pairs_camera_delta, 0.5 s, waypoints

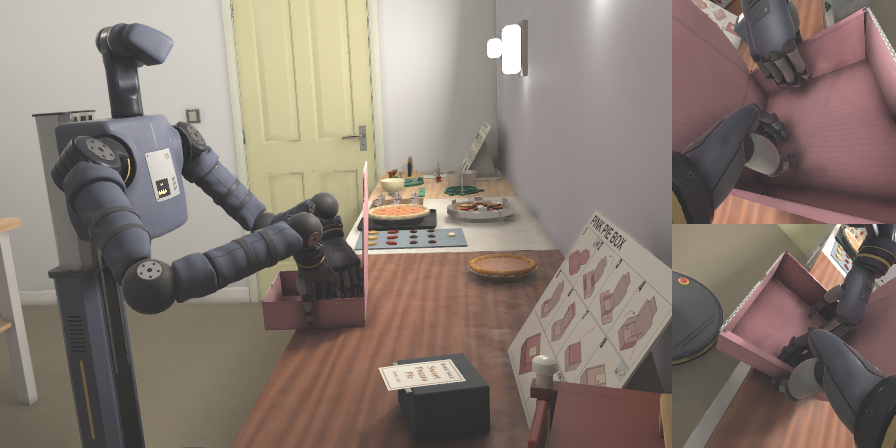R -52 197 1350, 5 99 10, 14 -10 99, 24, tips 15 29 123, 21 67 125, 4 69 125, -12 69 121, -27 67 109. L 3 171 1492, 5 97 25, -36 -21 91, 26, tips 15 -26 125, 21 -67 125, 4 -68 125, -13 -68 122, -28 -70 109. Base. Camera 1298, -7 -98 -21

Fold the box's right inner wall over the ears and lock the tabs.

R: position x=-1 y=+7 z=-2 rotation rx=-0.3 ry=+0.0 rz=+0.4 grip=-16 thumb thumb_x=+1 thumb_y=+3 thumb_z=+0 index index_x=+0 index_y=-4 index_z=+0 middle middle_x=+0 middle_y=-3 middle_z=+0 ring ring_x=+0 ring_y=+0 ring_z=+0 little little_x=+0 little_y=-1 little_z=+0 | L: position x=-3 y=+13 z=+11 rotation rx=+2.6 ry=+0.1 rz=+1.1 grip=+1 thumb thumb_x=+0 thumb_y=+0 thumb_z=-1 index index_x=+0 index_y=-1 index_z=+0 middle middle_x=+0 middle_y=+0 middle_z=+0 ring ring_x=+0 ring_y=+0 ring_z=-1 little little_x=+0 little_y=+0 little_z=+0 | base forward=+0 left=+0 turn_left=+0.0
